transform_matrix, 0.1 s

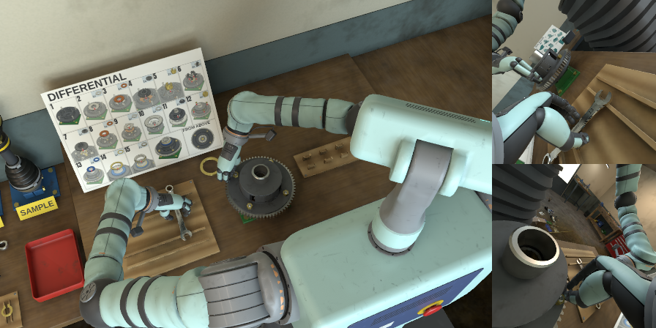R 429 120 95, 0 0 -100, -57 82 0, 0, tips 10 32 104, 14 47 105, 5 37 63. L 411 278 24, 3 -6 -100, 3 100 -6, 26, tips 12 -20 105, 17 -58 105, 4 -58 105. Base. Camera -173 298 1180, 49 -18 -85, -37 -93 -1
right matrix: -0.820 -0.572 -0.001 0.429 -0.572 0.820 -0.003 0.120 0.002 -0.001 -1.000 0.095; gripper: 0.000; thumb: 0.010 0.032 0.104; index: 0.014 0.047 0.105; middle: 0.005 0.037 0.063
left matrix: -0.999 0.030 0.035 0.411 0.028 0.998 -0.062 0.278 -0.036 -0.061 -0.998 0.024; gripper: 0.026; thumb: 0.012 -0.020 0.105; index: 0.017 -0.058 0.105; middle: 0.004 -0.058 0.105
base: 0.000 0.000 0.000

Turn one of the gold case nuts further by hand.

right matrix: -0.821 -0.571 -0.004 0.439 -0.571 0.821 -0.001 0.104 0.004 0.001 -1.000 0.094; thumb: 0.013 0.030 0.105; index: 0.014 0.048 0.105
left matrix: -0.999 0.030 0.034 0.412 0.028 0.998 -0.060 0.277 -0.036 -0.059 -0.998 0.024; thumb: 0.013 -0.020 0.105
